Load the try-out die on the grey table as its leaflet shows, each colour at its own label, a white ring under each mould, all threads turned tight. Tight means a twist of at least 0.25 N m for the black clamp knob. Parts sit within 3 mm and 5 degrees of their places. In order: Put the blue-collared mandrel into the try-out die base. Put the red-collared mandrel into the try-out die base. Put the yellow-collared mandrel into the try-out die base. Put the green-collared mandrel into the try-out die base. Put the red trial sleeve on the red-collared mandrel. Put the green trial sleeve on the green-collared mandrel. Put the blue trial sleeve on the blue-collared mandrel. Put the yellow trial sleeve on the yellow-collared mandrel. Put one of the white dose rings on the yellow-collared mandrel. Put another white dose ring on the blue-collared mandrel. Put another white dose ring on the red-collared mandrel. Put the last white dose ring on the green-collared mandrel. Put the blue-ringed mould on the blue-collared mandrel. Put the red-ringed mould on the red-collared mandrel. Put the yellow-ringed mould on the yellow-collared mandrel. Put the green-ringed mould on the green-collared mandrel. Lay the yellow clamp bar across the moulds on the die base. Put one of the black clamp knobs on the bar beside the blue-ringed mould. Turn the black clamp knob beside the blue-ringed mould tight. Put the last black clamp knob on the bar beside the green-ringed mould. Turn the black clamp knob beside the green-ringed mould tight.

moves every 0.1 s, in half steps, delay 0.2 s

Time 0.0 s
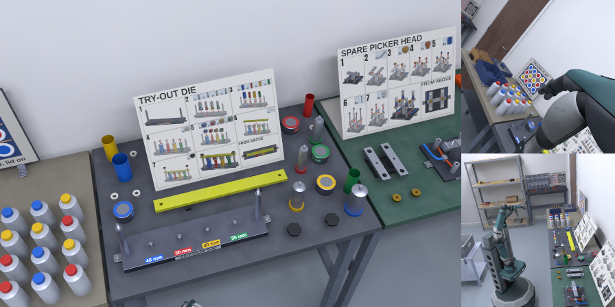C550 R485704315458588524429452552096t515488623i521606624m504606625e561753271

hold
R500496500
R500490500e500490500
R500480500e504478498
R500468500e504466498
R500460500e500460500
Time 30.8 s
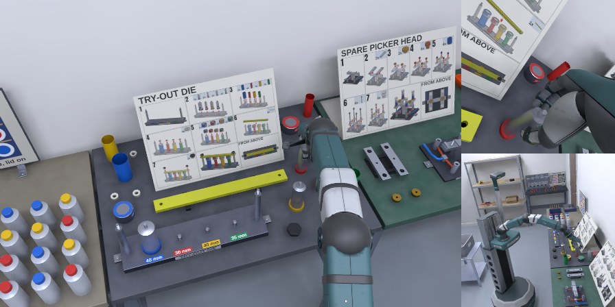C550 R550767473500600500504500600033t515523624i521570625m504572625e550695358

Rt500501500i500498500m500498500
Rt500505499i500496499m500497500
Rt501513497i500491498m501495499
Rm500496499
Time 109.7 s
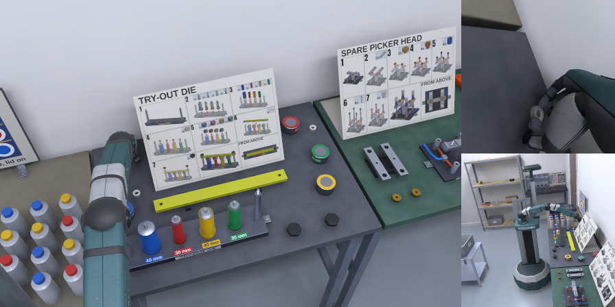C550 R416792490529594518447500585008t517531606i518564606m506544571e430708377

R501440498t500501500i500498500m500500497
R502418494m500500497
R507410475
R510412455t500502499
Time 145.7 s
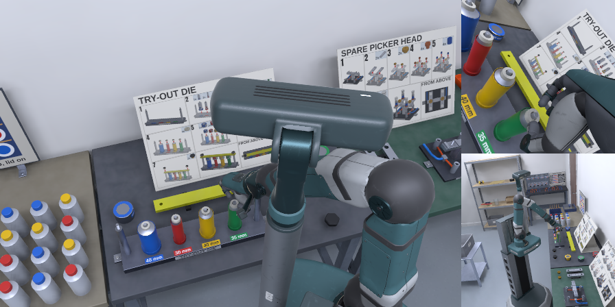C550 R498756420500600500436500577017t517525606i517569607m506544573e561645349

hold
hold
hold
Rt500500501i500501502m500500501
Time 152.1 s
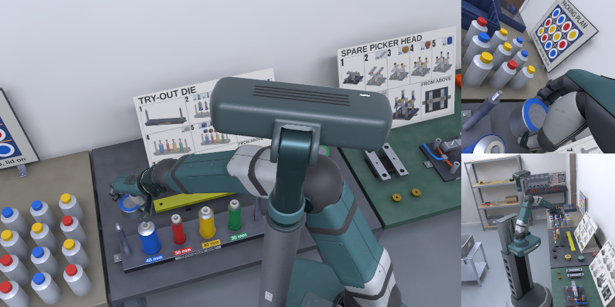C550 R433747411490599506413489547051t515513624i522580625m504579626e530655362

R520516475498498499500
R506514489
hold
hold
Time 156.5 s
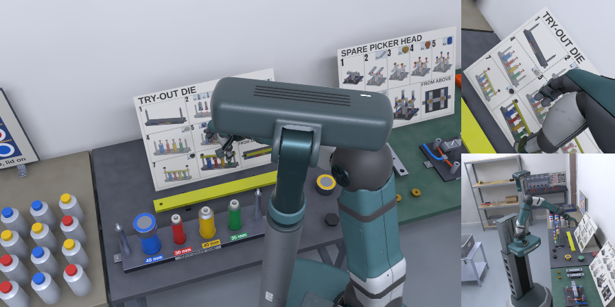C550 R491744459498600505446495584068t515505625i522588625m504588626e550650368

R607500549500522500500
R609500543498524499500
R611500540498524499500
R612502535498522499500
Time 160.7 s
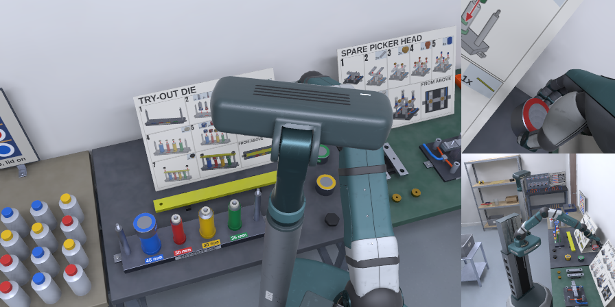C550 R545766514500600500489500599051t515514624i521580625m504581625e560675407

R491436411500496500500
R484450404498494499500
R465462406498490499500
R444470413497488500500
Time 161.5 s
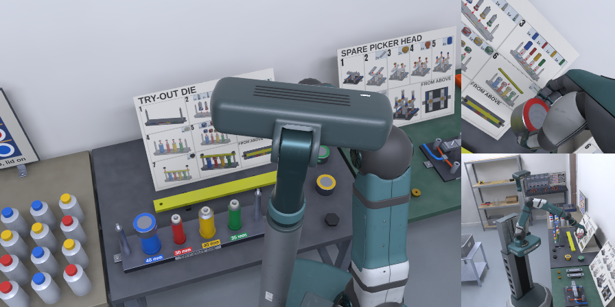C550 R533742480500600500478500598051t515514624i521580625m504580625e560651375

R402492440497478500500
R402494440499478502500
R402496437500476500500
R403498436500476500500
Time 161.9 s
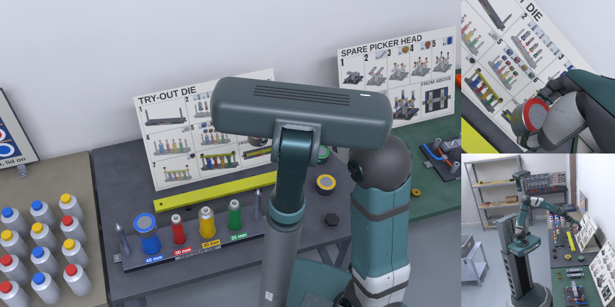C550 R514740466501600500462500593051t515514624i522580625m504580625e557649367

R405498430499476502500
R407498427499476502500
R413496423499476502500
R415496420499476502500
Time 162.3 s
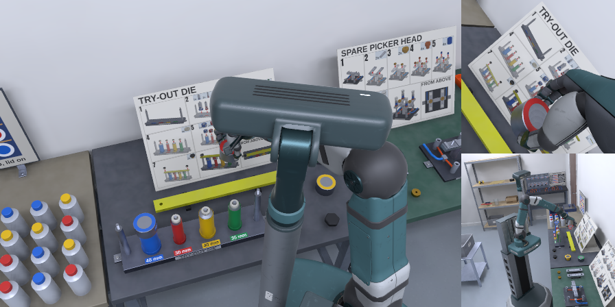C550 R492740451501600500445500583051t515514624i522580625m504580625e554648363

R419498415499476502500
R423498411499476502500
R428498407500476500500
R432502405500476500500
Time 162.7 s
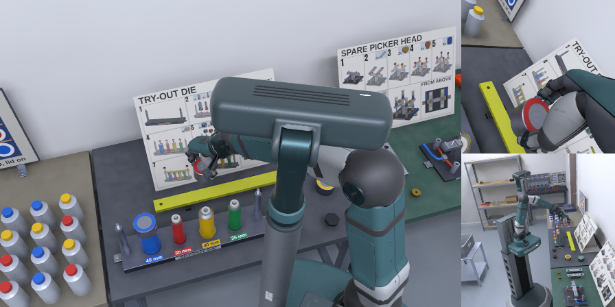C550 R476740433501600500431500572051t515514624i522580625m504580625e552647359

R440514409499478502500
R449522416499480502500
R465528441500486500500
R480530467500492500500
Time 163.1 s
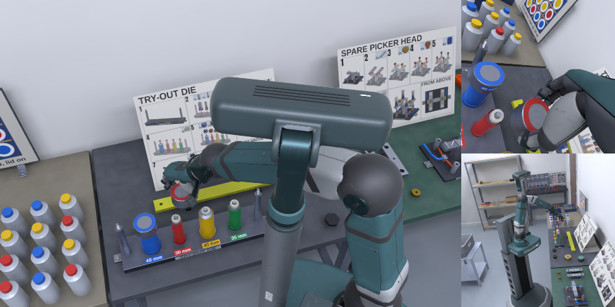C550 R463742415500600501419500559051t515514624i522580625m504580625e551647355

R490518484
hold
R501498496
hold
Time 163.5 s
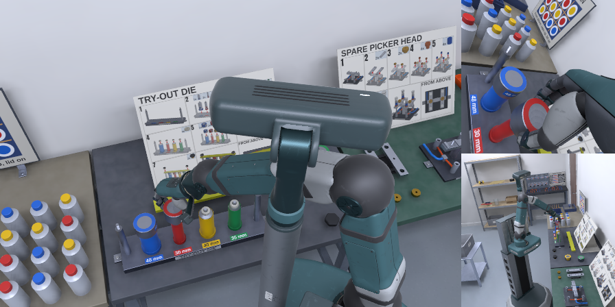C550 R459748409500600500416500554051t515514624i522580625m504580625e548647355

hold
R498498499501498498500
R498502496501496498500
R500508497501496498500
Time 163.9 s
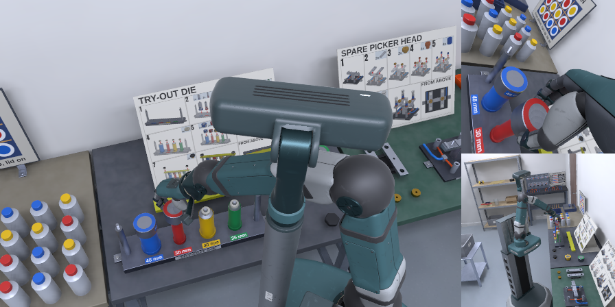C550 R459748408500600500416500554051t515514624i522580625m504580625e548647355

R501514498501496498500
R501516498
R500518500
R500520500
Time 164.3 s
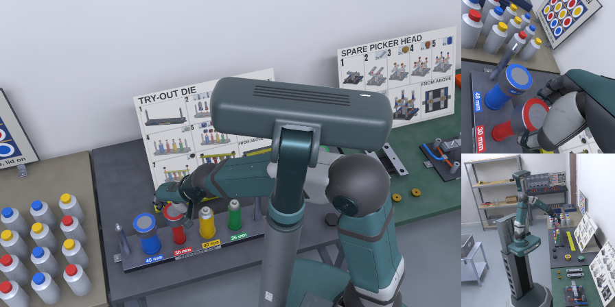C550 R459751408502600501415501552051t515514624i522580625m504580625e546648356

R500518500
R501508498
hold
hold
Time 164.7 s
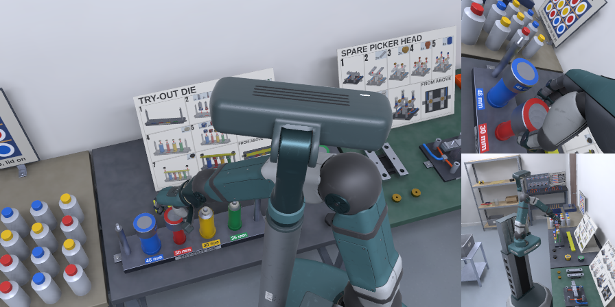C550 R459756408502600501414501552051t515514624i522580625m504580625e543649357

hold
R502502501t500510499i499494500m501496500
Rt501500500i500499500m500499500
Rt500498500i500502500m500502500
Rt500496500i500504500m500504500
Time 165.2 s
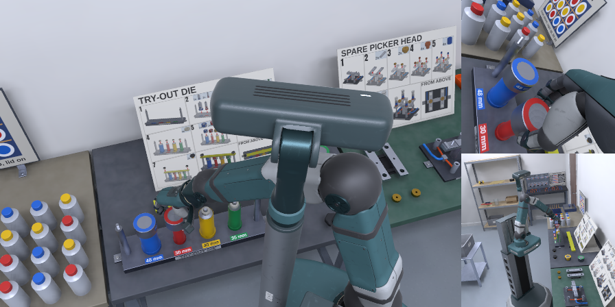C550 R459756408502600502415501552051t515514624i521580625m504581626e543649357

Rt500494500i500506500m500507500
Ri500505500m500504500
Rt500497500i500502500
hold
R501490498
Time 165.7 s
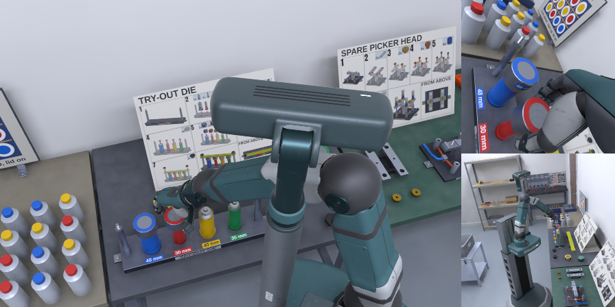C550 R459756408502600502415501552062t516509625i521585625m504586626e543649357

R501474498
R507454508500502500500
R517436521500506500500
R535450540500512500500t500498500i500502500m500502500
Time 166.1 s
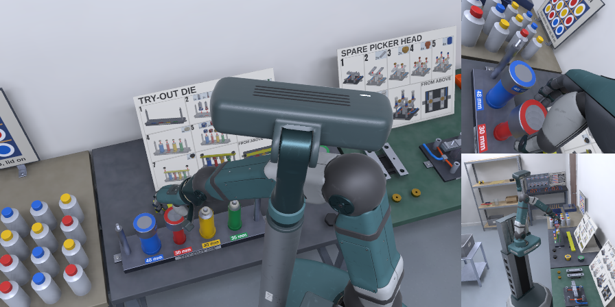C550 R459752408502600501415501552065t516507625i522586625m504587626e545648356

R558486562500518500500
R573514573500524500500
R579526575500526500500
R584530571500524500500
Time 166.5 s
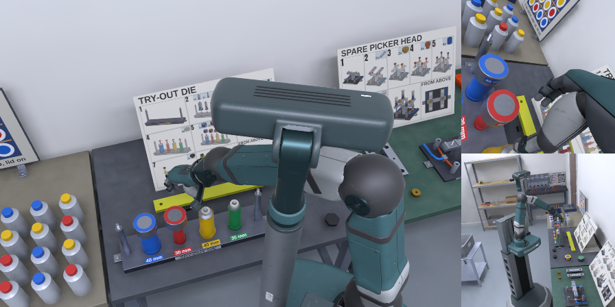C550 R466744416502600501419500559067t516506625i522588625m504588626e551647355

R589532568501524498500
R593530566500526500500
R595530560500526500500
R598530557501526498500
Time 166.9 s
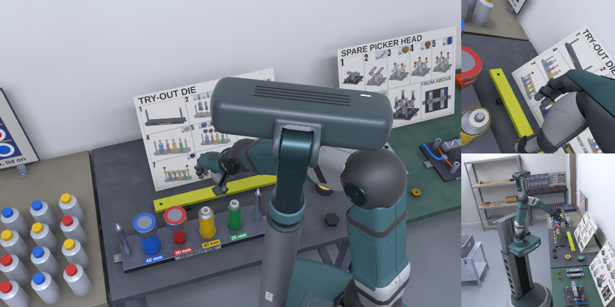C550 R486751433501600500434501575068t516505625i522588625m504589626e553647358

R600532551501524498500
R604532546501526498500
R605532542500526500500
R607530536500526500500
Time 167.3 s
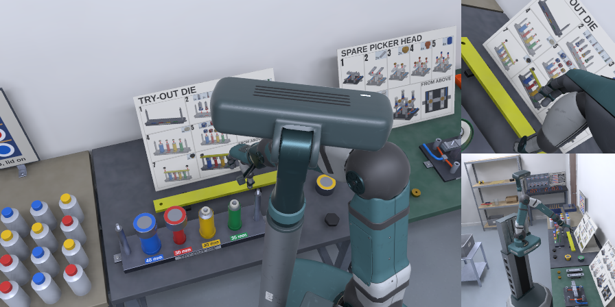C550 R505758444501600500450501586068t516505625i522588625m504589626e555648362

R610530531501526498500
R613532525501526498500
R612532520500528500500
R611532514500528500500
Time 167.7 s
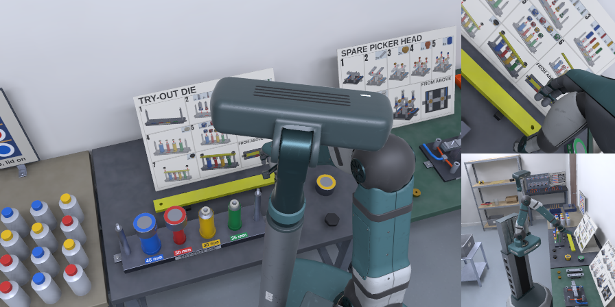C550 R527764452501600500468501595068t516505625i522588625m504589626e558648367

R612532510501526498500
R612534504501526498500
R605530499501526498500
R588526495501522498500
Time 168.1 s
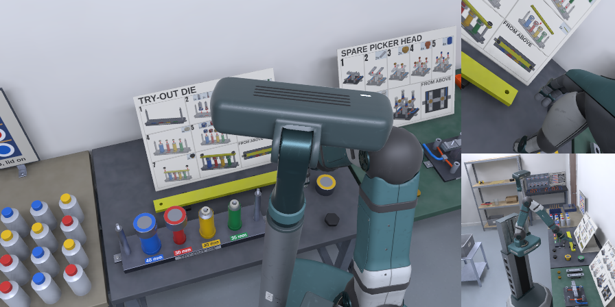C550 R547771454500600499485501599068t516505625i522588625m504589626e563650372

R565522495501514498500
R541514497501508498500
R520506498
hold
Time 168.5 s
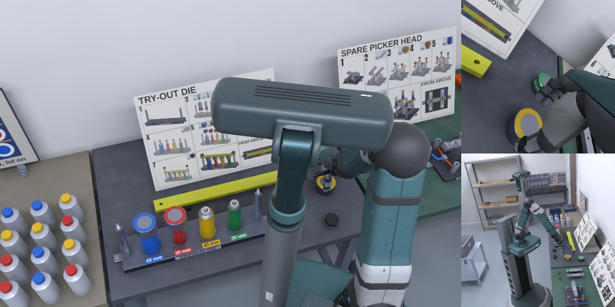C550 R565777454500600500502500600068t516505625i522588625m504589626e568651376

R504500498
hold
hold
R500514500
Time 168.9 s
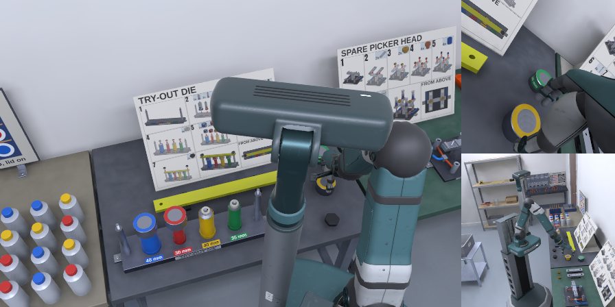C550 R567777454500600500502500600068t516505625i522588625m504589626e568651376

R500528500
R500534503t500505500i499497500m500498500
R500532500t500502500i500498500m500497500
R500520500t500507500i500495500
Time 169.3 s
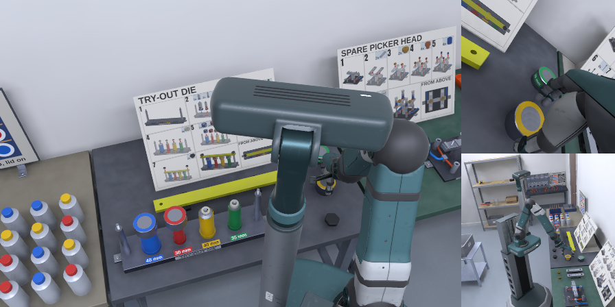C550 R567781454500600500502500600068t516505625i522588625m504589626e568652379

R500506500t499500500i500499500m501500500
Rm501500500
Rt500504500i500495500m500494500
Rt500509500i500495500m500489500
Rt500504500i500495500m500495500
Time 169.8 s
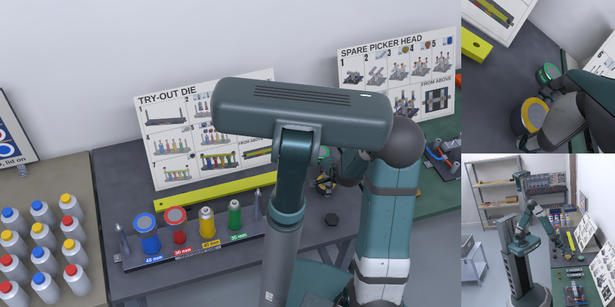C550 R567784454500600500502500600061t515509625i521585625m505586626e569655383

Rt500498500i500501500m500498500
Rt500505499i500496500m500498499
Rt501514498i500491499m500495498
R500498500t501519497i499487498m500493498
R500482500
R497464500t501519497i499487498m500492498
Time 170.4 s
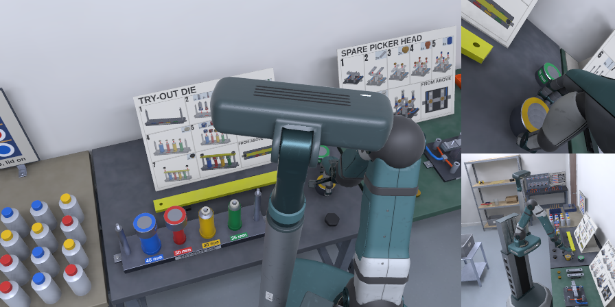C550 R567784454500600500502500600053t515513624i521581626m504580626e569655383

R487436500500498500500m500492499
R476414499500494500500
R454408500500488500500
R433418498500482500500
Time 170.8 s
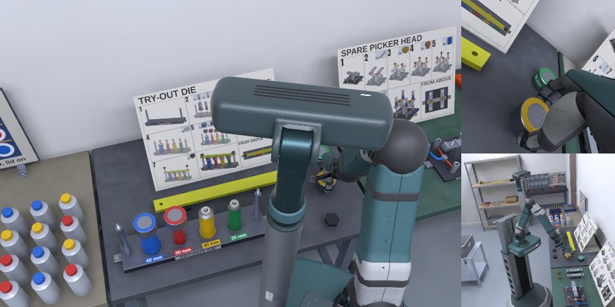C550 R566778454500600500502500600051t515514624i521580625m504579625e568651376

R413438495500478500500
R401456490500476500500
R396464484499474502500
R394466480499474502500
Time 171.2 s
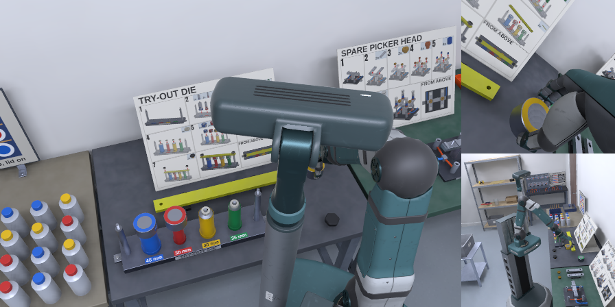C550 R552761453501600500489500599051t515514624i521580625m504579626e565647362

R394468472500474500500
R394470467500474500500
R396470461500474503500
R397468457500474503500
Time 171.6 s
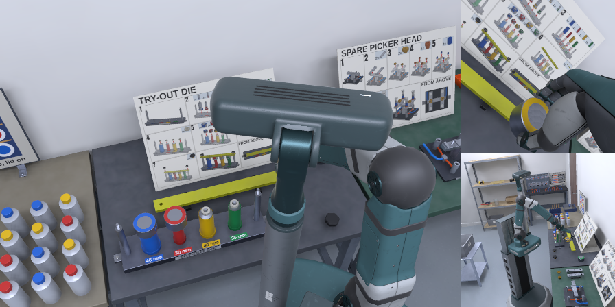C550 R531754449501600500470500595051t515514624i521580625m504579626e563646357

R400468452499474502500
R403468446499474502500
R403468442500472500500
R407468437500474500500t500519497
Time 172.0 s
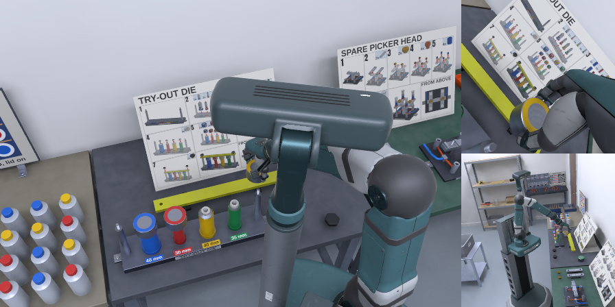C550 R510748440501600500452500588051t515514624i521580625m504579626e562645352

R411472432499474502500
R413478429500474503500
R422498431500476503500
R436520436499480502500
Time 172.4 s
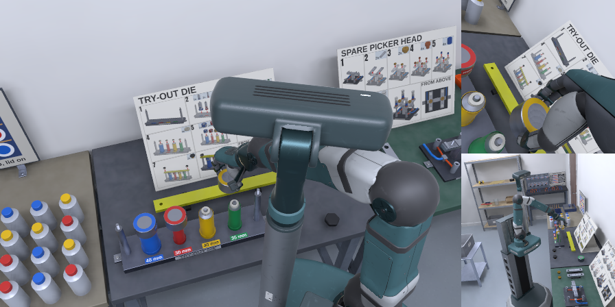C550 R492742427501600500435501576051t515514624i521580625m504579626e562644349

R459532458499488502500
R481532479499494502500
R492520491
hold
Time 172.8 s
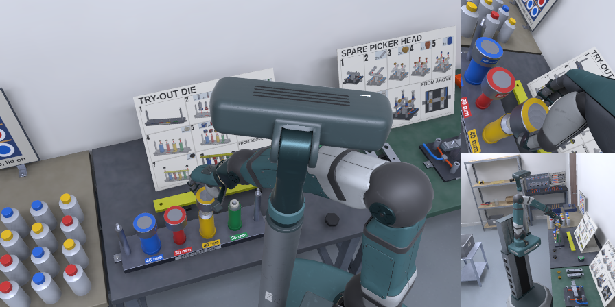C550 R480745415501600500425500566051t515514624i521580625m504579626e559645349

hold
hold
R498502499501498498500
R498506499503496500500
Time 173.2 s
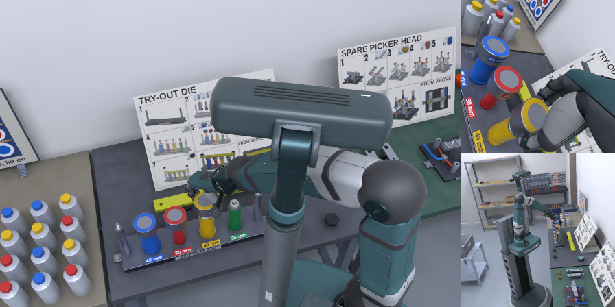C550 R478748414500600500424500565051t515514624i521580625m504579626e558645350

R498512499503496500500
R500516500
R500518500
R501516498
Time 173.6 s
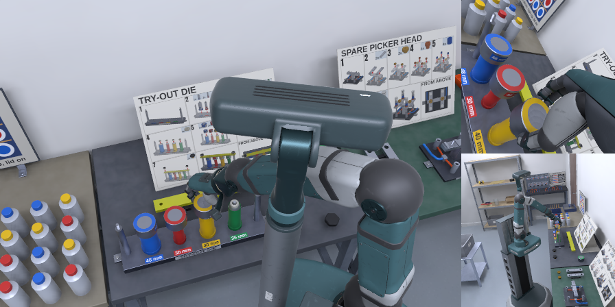C550 R478749414501600501423500564051t515514624i521580625m504579626e556645351

R501516498
R501514498
R500508500
hold
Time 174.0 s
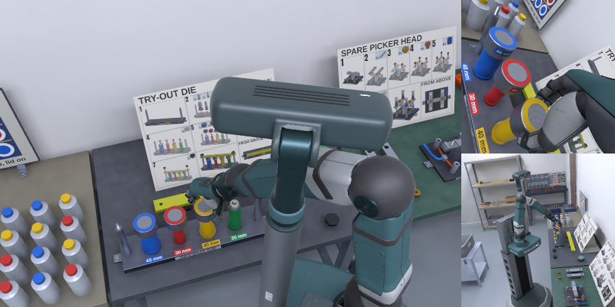C550 R478754414501600501423500563051t515514624i521580625m504579626e554646353

hold
R500496500
hold
hold
hold
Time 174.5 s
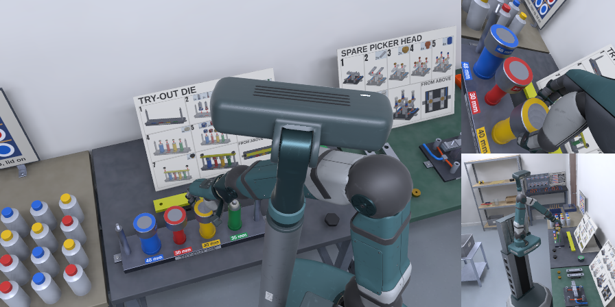C550 R478755414501600501423500563051t515514624i521580625m504579626e554646354

R500500500t500512499i500493500m501496499
Rt500502500i500499500m500499500
Rt500498500i500502500m500502500
Rt500496500i500504500m500504500
R501500498t500494500i500506500m500508500
Rm500506500
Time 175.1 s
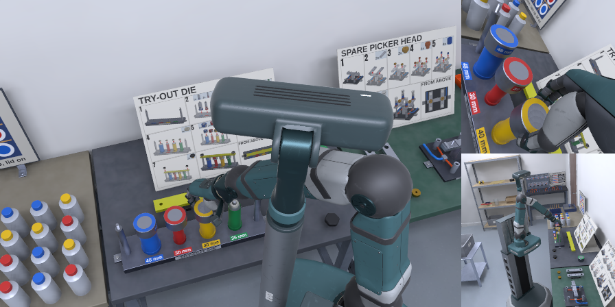C550 R478755414501600502423500563054t515512624i521581625m504580626e553646354

Rt500498500i500502500
hold
R500494500
R502480501
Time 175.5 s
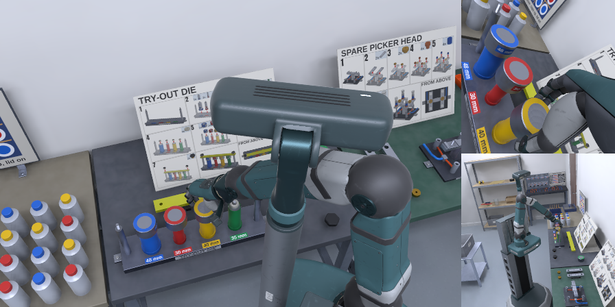C550 R478755414501600502423500563065t515507624i521586625m504587626e554646354

R503464505500502500500
R509442517500504500500
R520444536500510500500t500498500i500502500m500502500
R534478563500518500500
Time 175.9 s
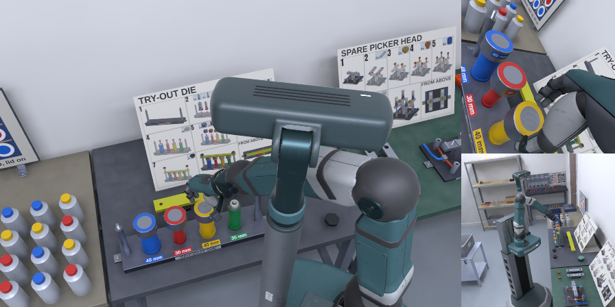C550 R479750415501600501423500564065t515507624i521586625m504587626e556645352

R547512583498522499500
R556530587498524499500
R563532585500524500500
R568532582502524501500
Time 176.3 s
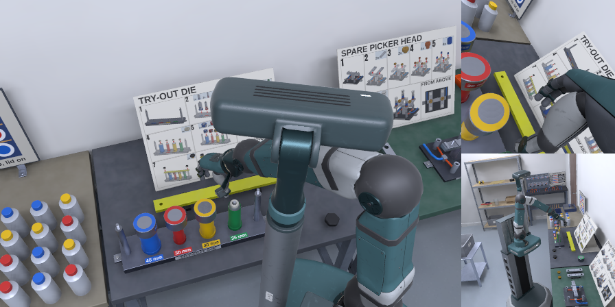C550 R486747429501600500433500574068t515505624i521588625m504588626e557645353

R571532581502524501500
R573534578501522498500
R580534573501522498500
R582532570502522501500
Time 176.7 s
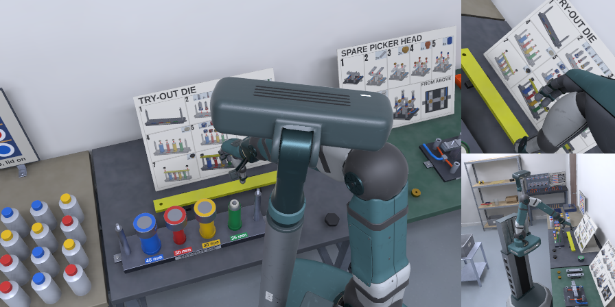C550 R499754446501600500447500585068t515505624i521588625m504589626e554648362

R585530567502522501500
R588530562500522500500
R591530559500522500500
R595532554501522498500
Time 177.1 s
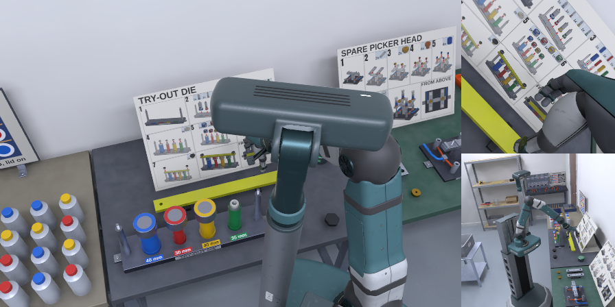C550 R516760461501600500462500593068t515505624i521588625m504589626e555651372

R597532551503522500500
R598530547503522500500
R599530543500522500500
R601530539500522500500
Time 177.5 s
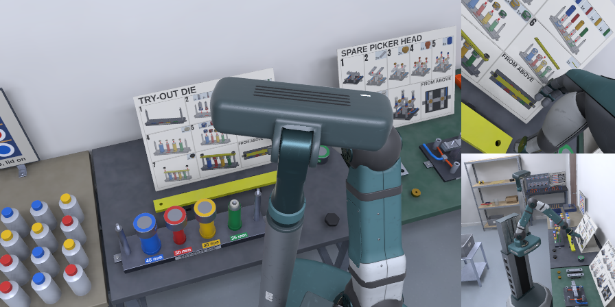C550 R535767473500600500478500598068t515505624i521588625m504589626e558654381

R600530535501520498500
R596528527501518498500
R584524520501516498500
R563518514500512500500
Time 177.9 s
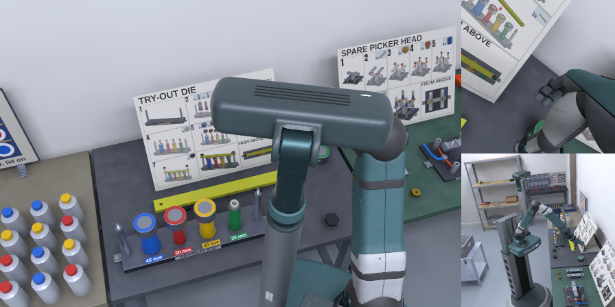C550 R555773481500600499494501600068t515505624i521588625m504589626e564659389

R539512508500508500500
R520504503
hold
R503500500
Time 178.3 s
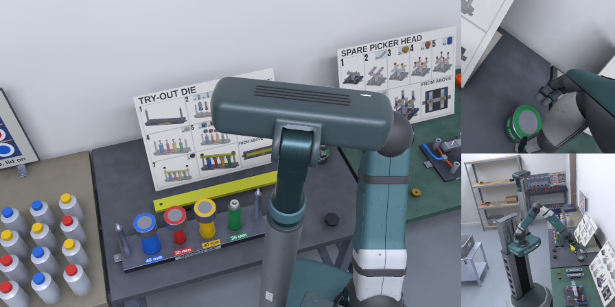C550 R566777484500600499502501600068t515505624i521588625m504589626e568661393

hold
hold
R500514500
R498530499
R497536500t501505500i500497500m501498499
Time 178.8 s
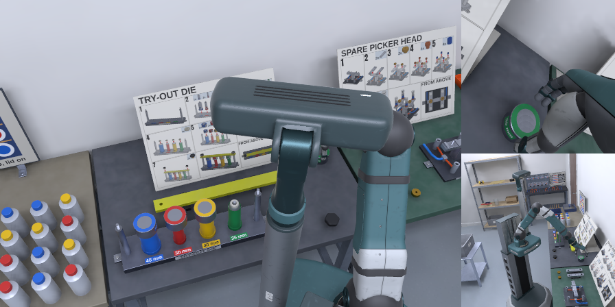C550 R567777484500600500502500600068t515505624i521588625m504589626e568662394

R500530500t500503500i500498500m500497500
R500518500t500507500i500495500
R500506500t500499500i500499500m500499500
Rt500499500
